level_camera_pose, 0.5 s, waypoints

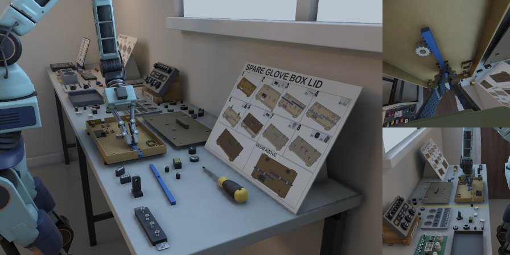R -194 383 985, 31 71 -63, 90 -1 43, 9. Base. Camera 422, 0 33 94, 100 1 0
R452596496531571437590499543009 B500500500

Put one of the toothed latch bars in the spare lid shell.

R452596496531571437590499543024
